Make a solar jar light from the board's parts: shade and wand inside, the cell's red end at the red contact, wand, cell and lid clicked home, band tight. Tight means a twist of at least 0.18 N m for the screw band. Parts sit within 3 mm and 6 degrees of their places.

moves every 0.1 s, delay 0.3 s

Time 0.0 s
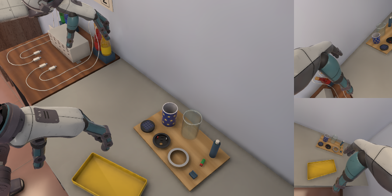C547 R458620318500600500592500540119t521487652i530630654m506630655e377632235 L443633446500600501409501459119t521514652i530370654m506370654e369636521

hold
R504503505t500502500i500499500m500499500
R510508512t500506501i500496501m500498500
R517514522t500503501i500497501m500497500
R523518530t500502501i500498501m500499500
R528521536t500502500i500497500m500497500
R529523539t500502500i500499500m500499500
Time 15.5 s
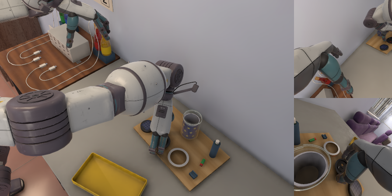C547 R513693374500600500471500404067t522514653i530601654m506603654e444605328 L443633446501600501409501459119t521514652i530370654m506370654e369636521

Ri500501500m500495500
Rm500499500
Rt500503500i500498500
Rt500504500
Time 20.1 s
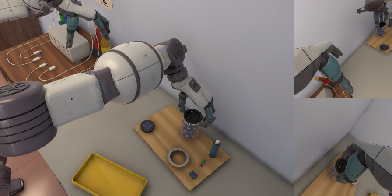C547 R541669385500600500580500440067t521514653i530600655m505601655e440591320 L443633446500600501409501459119t521514652i530370654m506370654e369636521

R500494500500499500500
R501488499500498500500
R506483493500496500500
R510482486500495500500
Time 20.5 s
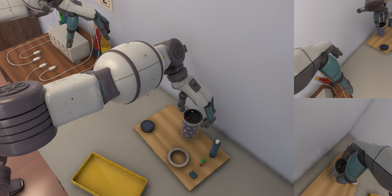C547 R541669385500600500580500441072t521512653i530604655m505604655e440591320 L443633446500600501409501459119t521514652i530370654m506370654e369636521

R511485485501496500500
R509491488501497500500
R505496494500498500500
hold
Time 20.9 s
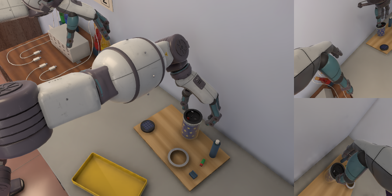C547 R544662381500600500584500445072t521512653i530604655m505604655e439589317 L443633446501600500409501459119t521514652i530370654m506370654e369636521

hold
hold
hold
Rt500498501i499504501m500494498
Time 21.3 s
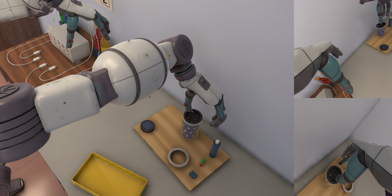C547 R545661379500600500585500447072t521512653i530604655m505604655e438589315 L443633446500600500409501459119t521514652i530370654m506370654e369636521

Rt500490501i497513501m501478487
Rt500481500i494516500m502455462
Rt500480498i493520497m502459452
Rt500484497i495514497m502476455
hold
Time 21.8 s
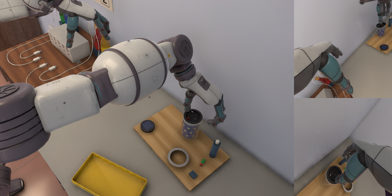C547 R545661379500600500585500447075t521506654i528612656m506588647e438589315 L443633446500600501409501459119t521514652i530370654m506370654e369636521

hold
Rm500500496
hold
hold
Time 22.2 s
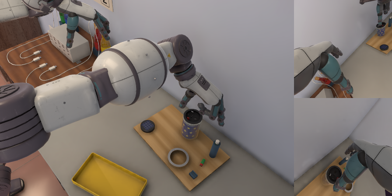C547 R545661379500600500585500447085t521487652i522630653m508555596e438589315 L443633446500600501409501459119t521514652i530370654m506370654e369636521

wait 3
R500501499t500503501i499494502
R502502496t500505502i499496502
R505503492t501507502i500493502
R506503490t500505501i500499500
R506504490t500505501i500499500m500500498
R506504491t500501500m501500500
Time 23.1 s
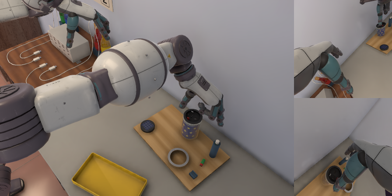C547 R546661378500600500585500447082t521488652i521626654m508555593e438589315 L443633446500600500409501459119t521514652i530370654m506370654e369636521

R506503491t500503500i500500499
R506503491t500506500i500497499m500500501
R506504490t500509500i500495499
R506504490t500510499
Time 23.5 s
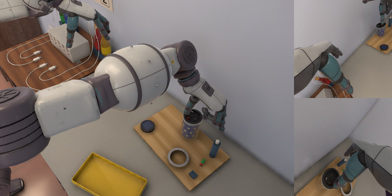C547 R548663374500600500585500447072t521494654i521619656m508555592e438590314 L443633446501600501409501459119t521514652i530370654m506370654e369636521

R506503490t500510500i500495499
R506503491t500509499i500493499
R506503491t500509495i500491497
R506504490t501510487i500490491
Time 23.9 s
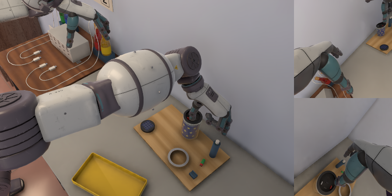C547 R551664370500600500585500447060t522503654i522613655m508555593e438592313 L443633446501600501409501459119t521514652i530370654m506370654e369636521

R506504490t502510483i502490486
R506504490i503491484
R506504490t501505491i502491489e500508495
R506504490t501506496i502491495e500507496
